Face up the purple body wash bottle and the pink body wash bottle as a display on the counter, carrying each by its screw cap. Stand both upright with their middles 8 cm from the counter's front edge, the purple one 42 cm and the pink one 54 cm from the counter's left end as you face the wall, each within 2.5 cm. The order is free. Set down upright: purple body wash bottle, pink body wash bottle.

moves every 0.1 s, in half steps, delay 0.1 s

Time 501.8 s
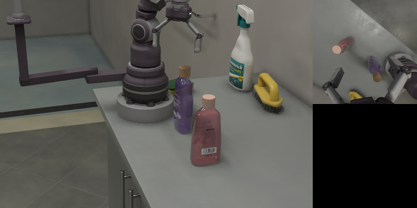C523 R512592542497600491407500538092e499549591

hold
R503502497
R510508492494496497500
R523516480486490495500
R540526468477484493500
R552536458467478495500
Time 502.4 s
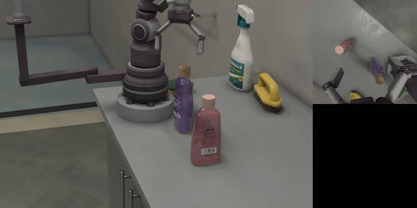C523 R515594539499599485406504533092e499549591

R558540450457472496500e506500500
R558538448448468501500e503500500
R553530448442464507500e501500501
R547520454440462513500e503500503
R541510461441462517500e503500503
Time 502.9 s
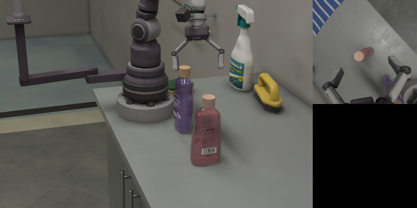C523 R527602529505588453401511509092e501549591

R533502470446464518500
R524496479455472516500
R516494488469480513500
hold
hold
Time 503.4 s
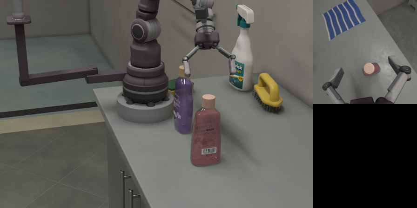C523 R532602525508572432401500489092e501549592

R501500499497498500500
R500500500
hold
hold
R499514501500500500476
R499532504
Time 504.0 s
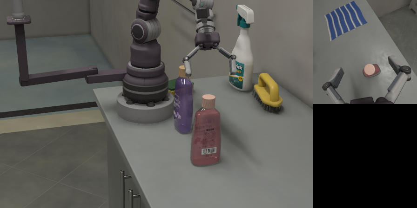C523 R532602525509572431401500488092e501549592

R497552506
R497564506
R497564506
R497556506500500500460
R499542504500500500460
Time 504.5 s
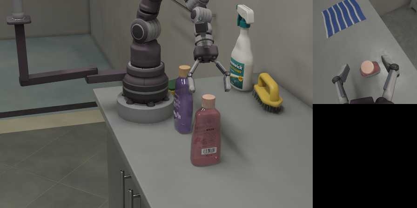C523 R531612526508571431401500488067e505551589

R497530503500500500460
R499516501501500499460
R499508501501500499460
R500502500500500500460
hold
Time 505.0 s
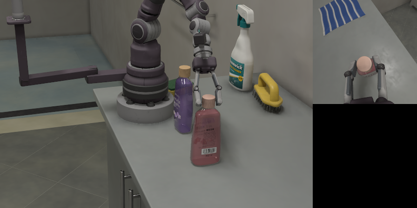C523 R531617527509572431401500488029e507552587

hold
hold
R500494500
R500484500
R500470500
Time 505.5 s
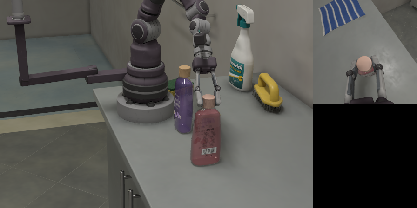C523 R531617527509572431401500488029e506551588

R500460500
R500460500
R500468500500500500500
hold
R500490500
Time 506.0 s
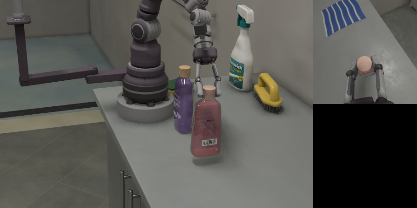C523 R531610527509572431401500488029e503550590

hold
hold
hold
R487498496500504500500
R471498493500508500500
R444496487500514500500
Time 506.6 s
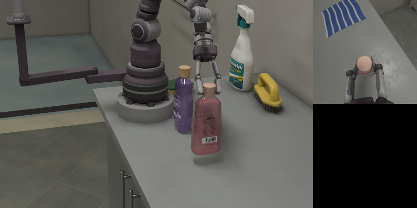C523 R530610526508572431401500489029e503550590

R423496484500518500500
R410500480500522500500
R408506479500522500500
R417514481500520500500
R431522484500518500500
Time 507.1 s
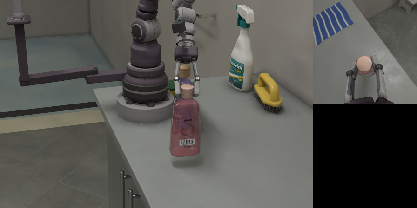C523 R514610522499572430400500502029e499549591

R453530490500514500500
R473532494500512500500
R486528498
R494522500
hold
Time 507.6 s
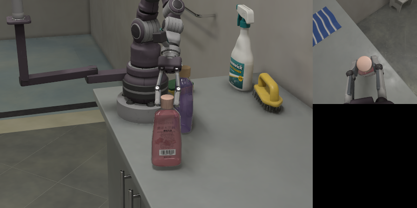C523 R506616520493572431401500510029e501550587

hold
hold
hold
R500502500500500500517
hold
hold
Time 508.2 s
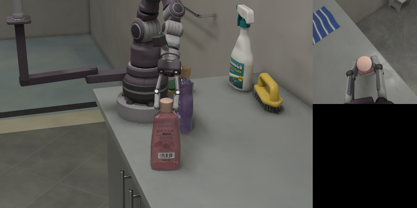C523 R506617520493572431401500511029e501550586

hold
hold
hold
R501498501500500500522
R502490510
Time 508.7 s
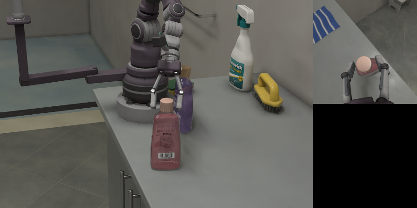C523 R506617520493572431401500511047e501551586

R502478521
R506462544501504501500
R513450566503508500500
R521448590504512498500
R528456606504516498500
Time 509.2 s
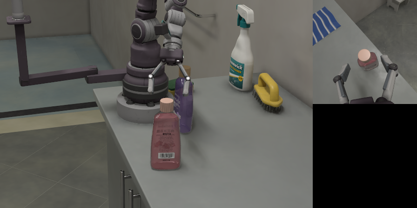C523 R508610530491573432401500514068e495548596

R534470617504518498500
R537482623504520498500
R537490626504520498500
R539494627506520500500
R540496625506520500500
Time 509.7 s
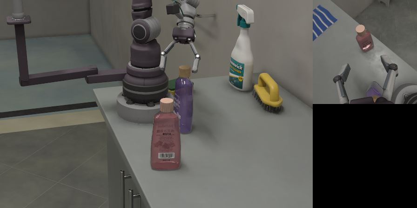C523 R516606555483574435403501526068e490548602

R540498623506520500500
R535498610506518500500
R530500595506514500500
R523500572506510500500
R517502550504508498500
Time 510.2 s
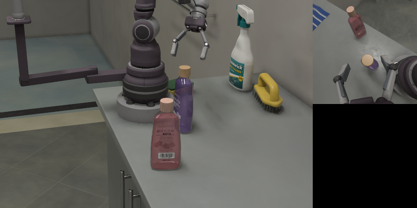C523 R522605576476576440407500537068e498548602

R510502531
hold
hold
hold
hold
R495508490
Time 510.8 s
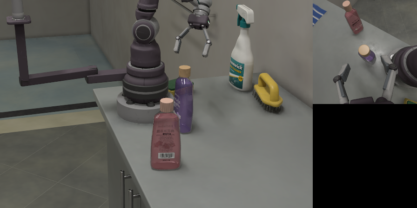C523 R524605580475577441408500539068e501549601

R491518481
R486530468
R481538464
R481538464
R483534468501500501460
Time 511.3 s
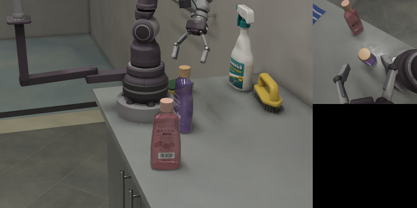C523 R521610575475577441408500539068e498548601

R486526477500500500460
R491518483500500500460
R495510490500500500460
R498504496500500500460
R500502500500500500460
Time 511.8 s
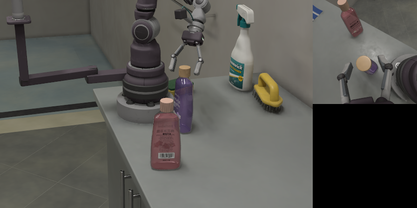C523 R519614570475577441408500539049e499548600

R500500500500500500460
R500500500500500500465
R500498500
R500492500
R500482500
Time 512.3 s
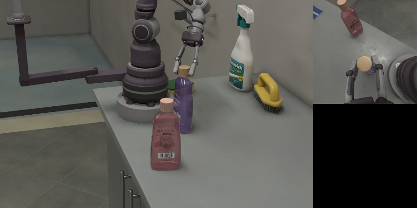C523 R519614570475577441408500539029e499548601

R500470500
R500462500
R500462500
R500470500
R500482500
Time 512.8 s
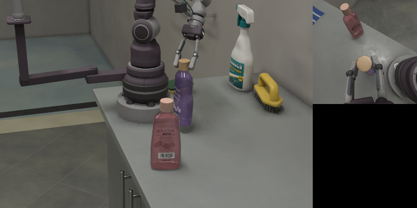C523 R519608570475577441408500539029e495548602

hold
hold
hold
hold
R490498491500504500500
R475496477500510500500
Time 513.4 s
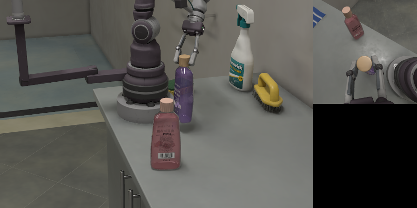C523 R519607570475577441408500539029e495548602

R452496454500520500500
R435496435500528500500
R424498426500534500500
R423502424500534500500
R429510433500532500500
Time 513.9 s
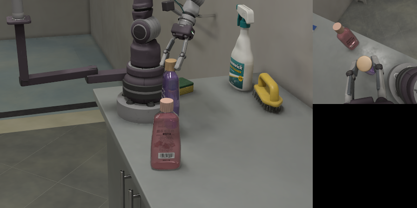C523 R507607558465577447417500555029e492548602

R439518442499528501500
R456528460499522501500
R472534474499516501500
R485532487
R494526495
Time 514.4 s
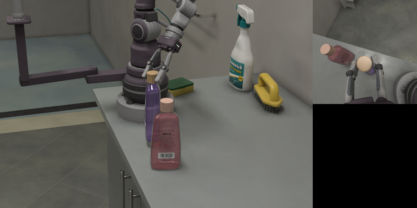C523 R498612549457577453425500567029e495548598

R499516499
hold
hold
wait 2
R500500500501500499517
hold
